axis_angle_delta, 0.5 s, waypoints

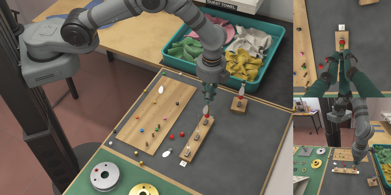R 581 -287 970, 1 0 -100, 99 -14 1, 11. Base. Camera 185 -996 1908, 14 64 -75, 95 -31 -9

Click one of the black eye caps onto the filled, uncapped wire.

rotation: -0.49 0.45 0.75 0.1; gripper: 3.4
base: 0.0 0.0 0.0
